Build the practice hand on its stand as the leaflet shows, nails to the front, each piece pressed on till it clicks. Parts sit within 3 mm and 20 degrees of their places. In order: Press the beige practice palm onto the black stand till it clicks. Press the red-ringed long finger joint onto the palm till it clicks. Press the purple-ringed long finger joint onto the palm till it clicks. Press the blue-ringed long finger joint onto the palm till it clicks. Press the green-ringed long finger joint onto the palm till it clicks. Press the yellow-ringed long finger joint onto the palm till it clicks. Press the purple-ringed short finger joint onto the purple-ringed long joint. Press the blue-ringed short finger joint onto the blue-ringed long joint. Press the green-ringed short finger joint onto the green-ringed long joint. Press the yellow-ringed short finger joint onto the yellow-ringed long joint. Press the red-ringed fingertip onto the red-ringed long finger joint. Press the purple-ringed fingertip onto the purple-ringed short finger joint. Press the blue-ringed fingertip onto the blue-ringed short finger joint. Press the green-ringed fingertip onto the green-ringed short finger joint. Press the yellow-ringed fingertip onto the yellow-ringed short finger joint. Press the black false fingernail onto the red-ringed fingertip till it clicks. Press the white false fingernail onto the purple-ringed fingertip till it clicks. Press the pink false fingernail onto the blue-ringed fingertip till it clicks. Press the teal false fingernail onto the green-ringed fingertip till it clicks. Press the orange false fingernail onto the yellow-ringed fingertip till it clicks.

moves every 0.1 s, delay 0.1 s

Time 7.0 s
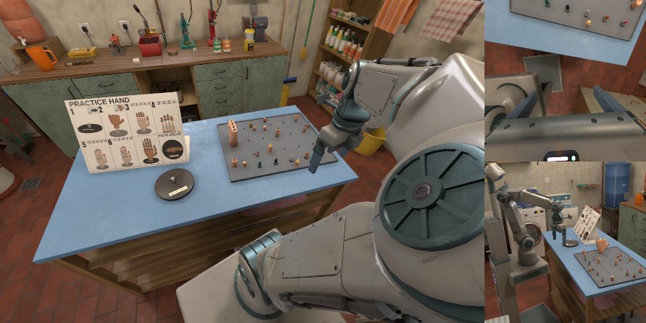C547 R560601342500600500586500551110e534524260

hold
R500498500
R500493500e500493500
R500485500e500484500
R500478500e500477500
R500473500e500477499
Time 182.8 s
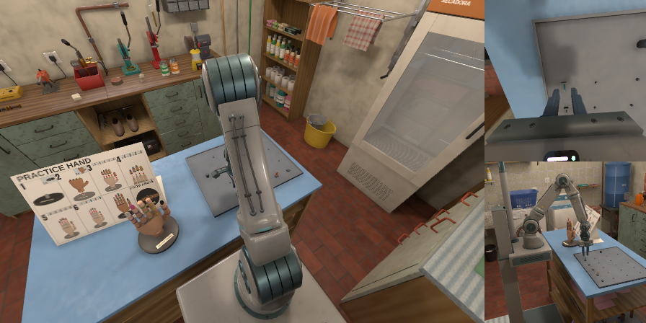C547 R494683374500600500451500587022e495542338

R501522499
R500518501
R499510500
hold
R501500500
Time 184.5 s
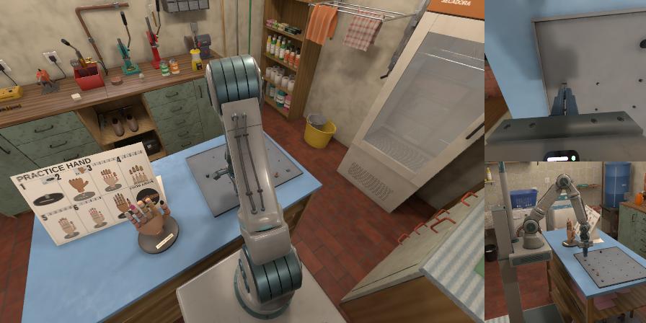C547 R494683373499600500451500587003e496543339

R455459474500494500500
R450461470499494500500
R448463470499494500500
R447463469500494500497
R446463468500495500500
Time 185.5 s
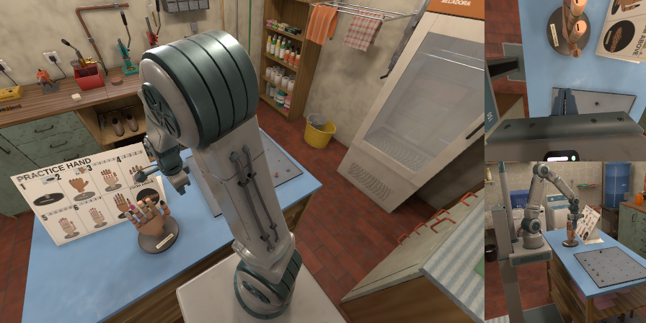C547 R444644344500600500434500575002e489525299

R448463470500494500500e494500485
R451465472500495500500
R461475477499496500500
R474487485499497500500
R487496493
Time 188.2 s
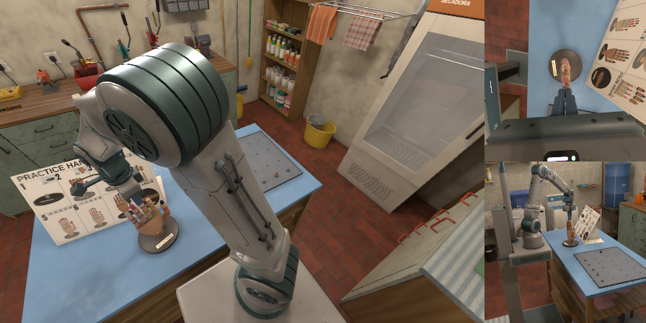C547 R418636330500600500427500569002e481527294

hold
hold
R500504500
R500501500500500500512
R500500500
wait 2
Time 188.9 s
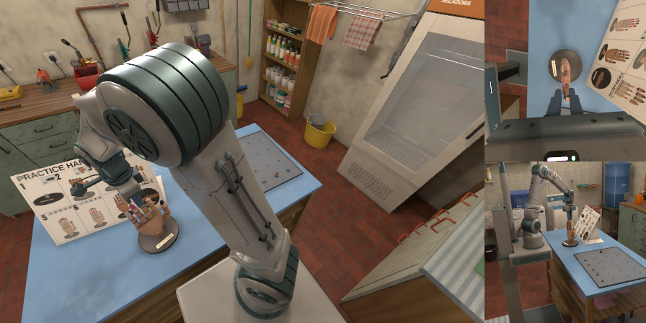C547 R418636330500600500427500569014e482527294

R500497500
R500487500
R502474501
R513461507500501500500
R527458515500503500500
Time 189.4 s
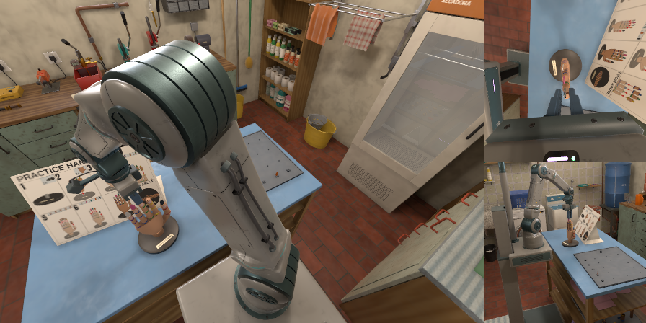C547 R418631330500600500427500569014e485526293

R543476524500505500500
R554501530500506500508
R557521533500505500500
R557529533500504499500
R556532532500504499500
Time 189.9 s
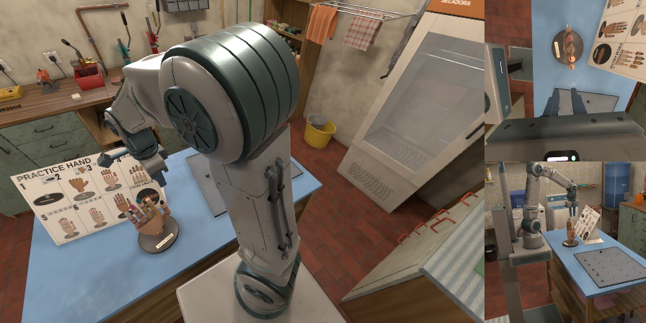C547 R442625343499600500433499574022e499522292

R556532532500503500500
R556531532500503500500
R556531532500503500500
R555532532500504499500e491507525
R555532533500504499500e490509529
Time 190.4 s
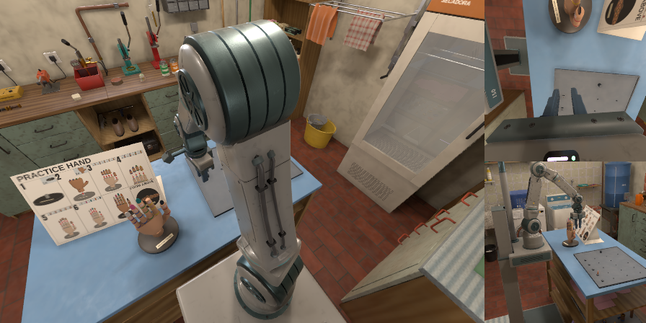C547 R467640358499600499437500578022e499523298

R556531532501503500500e493511534
R557531532501503500500e499513539
R557531532501504500500
R556531533500504500500
R555531533500503500500
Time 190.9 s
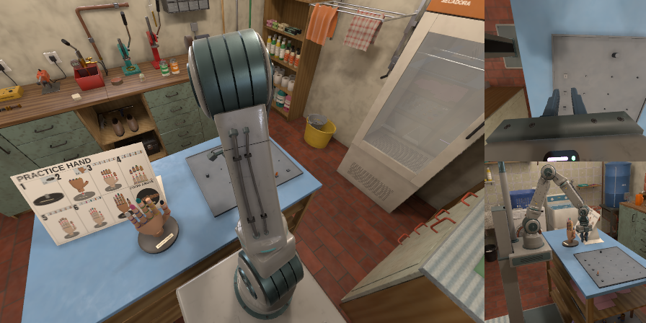C547 R496656374500600500442500582022e497529317

R556531533501503499500
R556531532501503499500
R556530532501504500500
R555530532500504500500e527531540
R553529531e526532536
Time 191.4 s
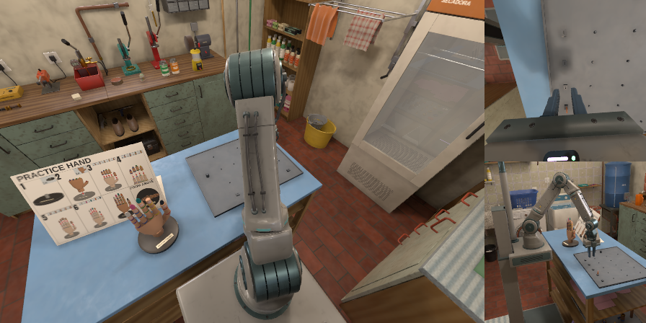C547 R524672390500600500447500585022e507542340

R542524525501502499500e522527528
R531516518501502499500e518519518
R516508509e509510509
Re503504503
hold
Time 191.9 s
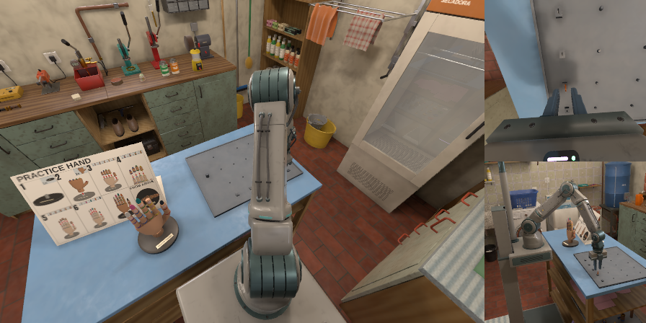C547 R543683401500600499451501587022e517554352

hold
hold
hold
R500509500
R501518501500501501500
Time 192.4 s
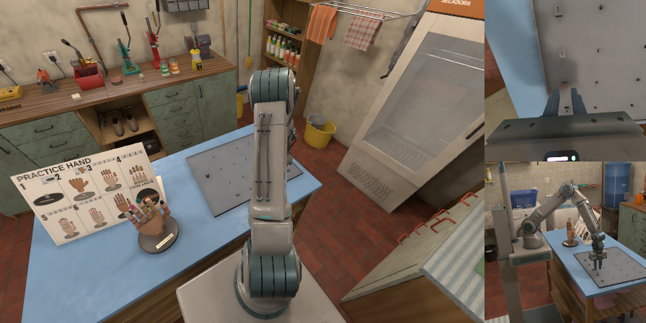C547 R543683401500600500451500587022e517554352

R501522501
R501518500
R499510499
hold
hold
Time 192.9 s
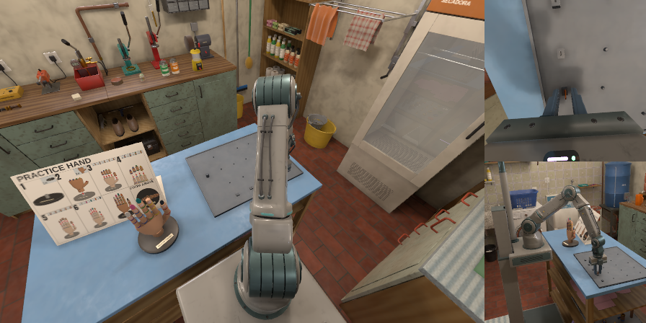C547 R543691401499600500451500587022e520559356

R500500500500500500484
hold
hold
hold
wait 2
R500495500
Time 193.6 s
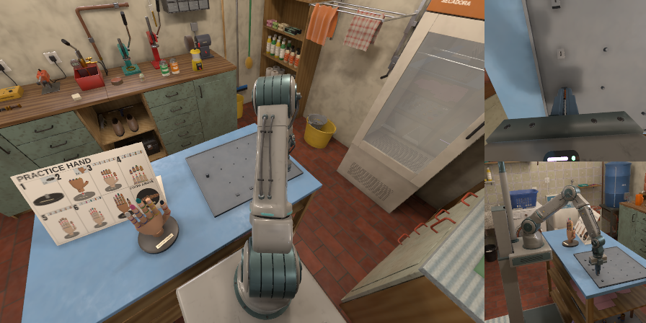C547 R543691401499600500451500587003e520559356

R500490500
R500482500
R497477498e492486489
R482471490500498500500e483477481
R464468480500497500500e475470473
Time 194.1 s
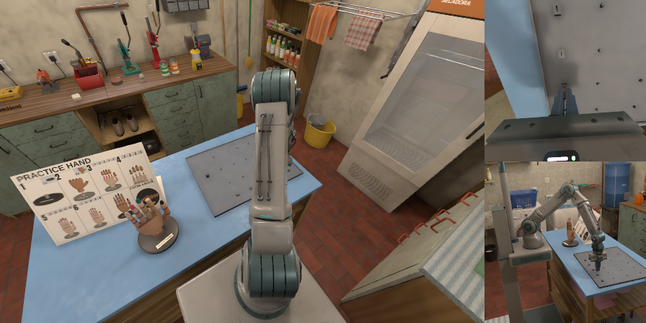C547 R542683400499600500451500587003e518555353

R449469472500496500500e471467467
R444473468500496500500e469470464
R441476466500496500500
R441476466499496500500
R440475466499496500500
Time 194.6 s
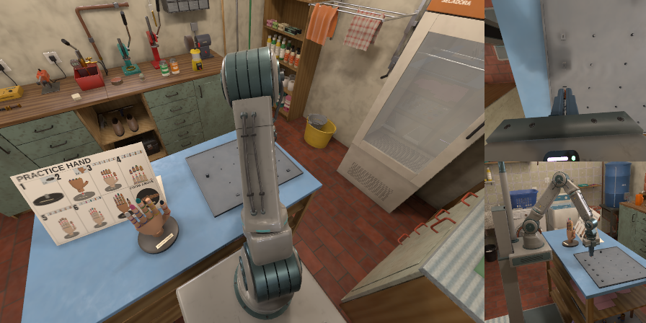C547 R513667384500600500445500583003e502537333

R441475467499496500497
R441475467500496500500e481481457
R441475467500496500500e485484458
R440476466499496500500e490486460
R441476467499496500500e495489464
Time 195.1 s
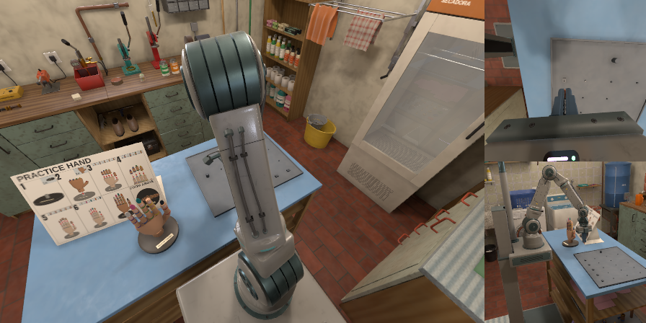C547 R487656369500600501440500580002e494529315

R441475467499496501500e497490467
R441475467500496501500
R441475467500496500500
R441475467500496500500
R441475467499496500500
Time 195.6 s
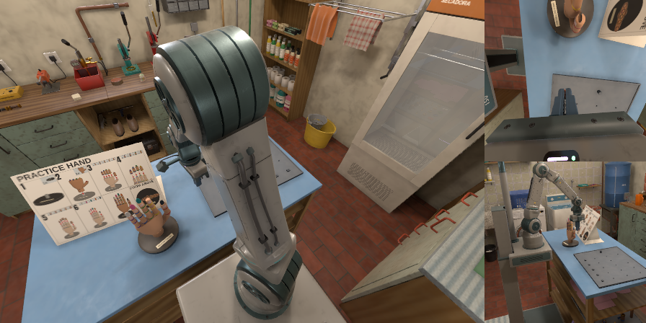C547 R457643353500600501434500575002e492524299

R441475467500496500500
R442475468500496500500
R445477469500496501500
R457485476499497501500
R470493484499498500500
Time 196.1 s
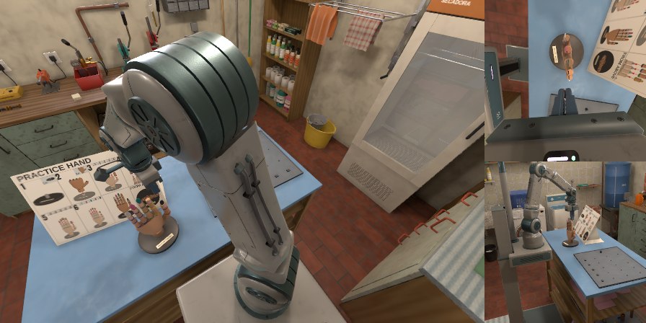C547 R428631337500600501429500570002e489524293

R485498492500499500500
hold
hold
hold
hold
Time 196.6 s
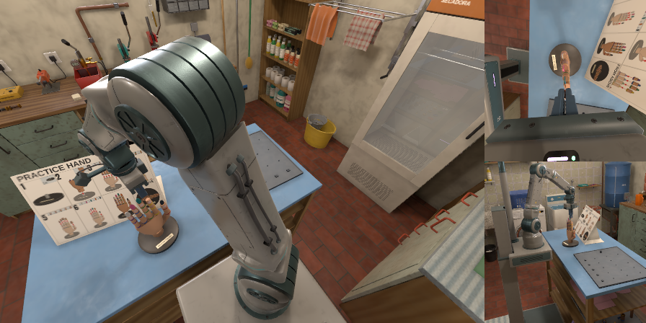C547 R422630333500600500428500569002e486525292

hold
hold
R500505501
R500510501
R500512501
R500511500
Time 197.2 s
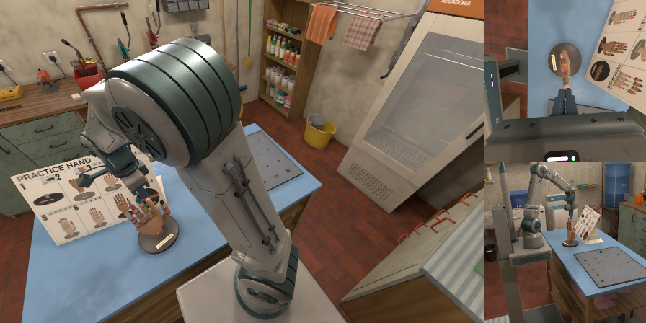C547 R422633334500600500428500569002e485525292

R500509500
R500507500
R500506500
R500506500
hold
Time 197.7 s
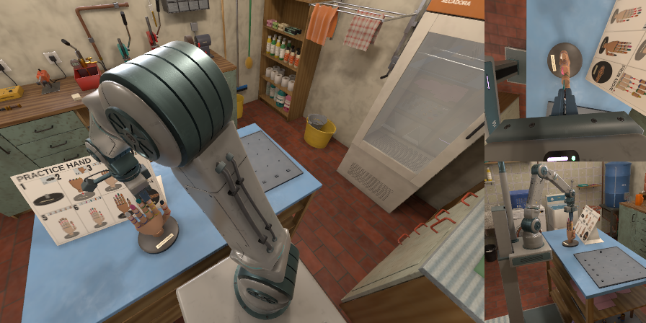C547 R422637334500600500428500569002e482527294

hold
hold
R500503500
R500506500
R500508500
R501509500e493503499
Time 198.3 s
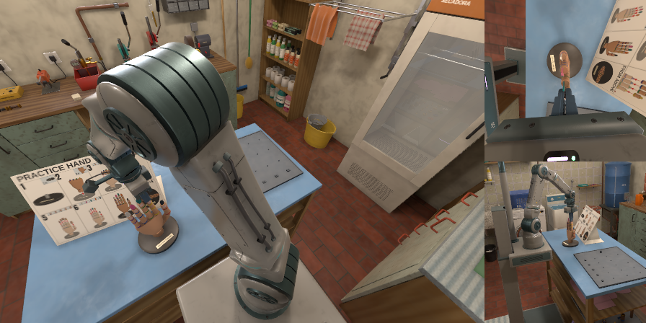C547 R422638334500600501428500569002e482527294

R500510501
R500509500
hold
hold
R500504500
R500501500499499499512
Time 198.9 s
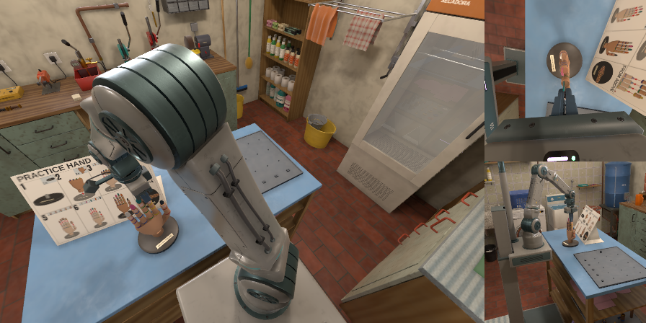C547 R422639334500600501428499570002e481527293

R500500501
R500500500500500500500
hold
R501497500
R501487501
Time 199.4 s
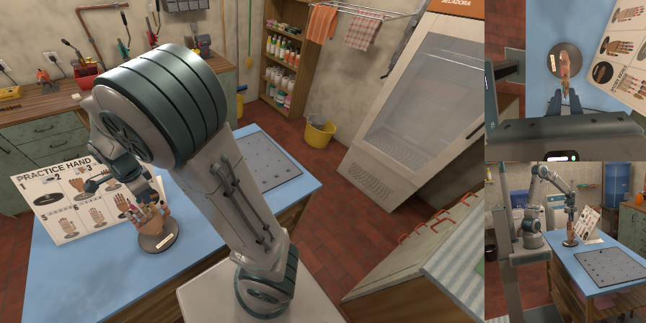C547 R422638334500600500428500569014e481527293

R500473500
R497456496
R494446492500500500540
R490451489500500500540
R490465488500500500540
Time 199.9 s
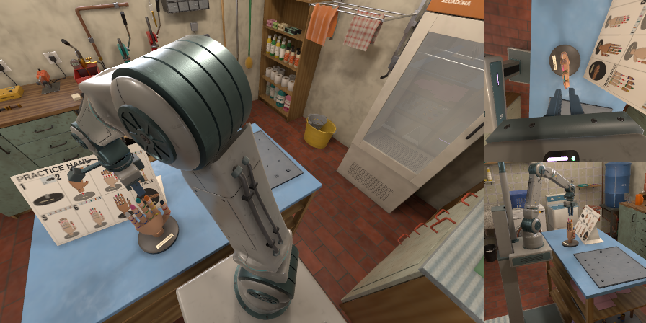C547 R421623333500600500428500569022e488524290

R492483492500500500524
R497494497
hold
hold
hold
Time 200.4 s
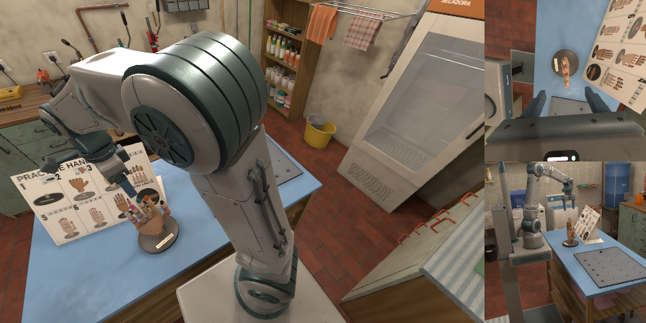C547 R418613329500600501428499569076e491523289

hold
hold
hold
hold
hold
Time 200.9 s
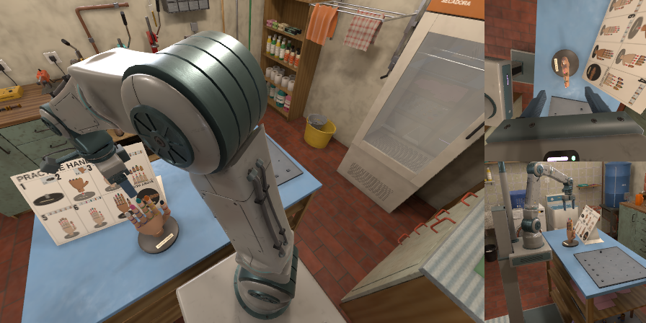C547 R418613329500600500428500569076e491523289

done
